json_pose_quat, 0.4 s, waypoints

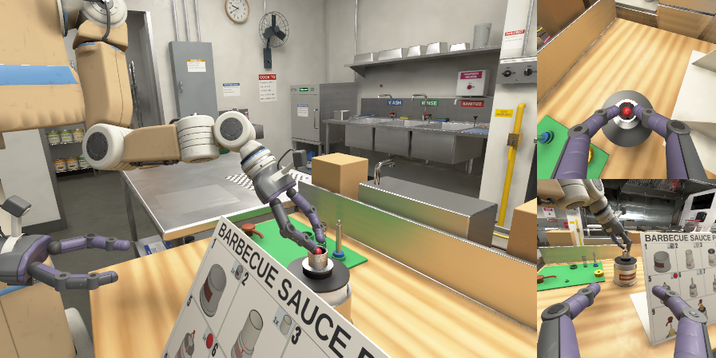R 337 152 203, 47 86 -20, 88 -48 0, 75, tips 0 -46 146, 0 45 146. L 483 434 183, 61 20 -77, 31 -95 0, 17, tips 0 17 146, 0 -17 147. Camera 806 59 436, -73 63 -28, 66 75 -5
{"right": {"position": [0.337, 0.152, 0.203], "rotation": [0.321, -0.667, -0.397, -0.543], "gripper": 0.075, "thumb": [0.000, -0.046, 0.146], "index": [0.000, 0.045, 0.146]}, "left": {"position": [0.483, 0.434, 0.183], "rotation": [0.053, -0.928, -0.147, -0.338], "gripper": 0.017, "thumb": [0.000, 0.017, 0.146], "index": [0.000, -0.017, 0.147]}}

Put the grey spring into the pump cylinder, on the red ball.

{"left": {"position": [0.455, 0.454, 0.214], "rotation": [0.063, -0.922, -0.167, -0.343], "gripper": 0.042, "thumb": [0.000, 0.030, 0.146], "index": [0.000, -0.030, 0.147]}}
